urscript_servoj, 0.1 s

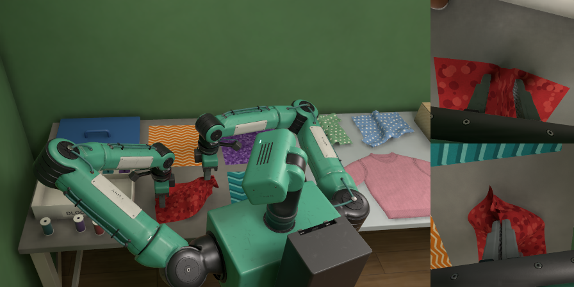R joints 96 14 -78 110 100 -100 22, 433 36 117, 0 0 -100, -97 25 0, 2. L joints -50 143 45 123 108 -60 -35, 471 188 13, 0 1 -100, 97 -25 0, 33. Torso joints 448. Base. Camera -484 448 1136, 68 -32 -66, -39 -92 5
servoj([1.6805, 0.2442, -1.3577, 1.9247, 1.7526, -1.7536, 0.3861]) # right
rq_move(251) # right
servoj([-0.8770, 2.5034, 0.7817, 2.1516, 1.8875, -1.0392, -0.6158]) # left
rq_move(179) # left
set_torso([0.448])
set_base([0.000, 0.000, 0.0000])

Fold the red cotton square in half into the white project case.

rq_move(254) # right
servoj([-0.8808, 2.5042, 0.7803, 2.1501, 1.8855, -1.0360, -0.6160]) # left
rq_move(185) # left
set_base([0.000, 0.000, -0.0002])
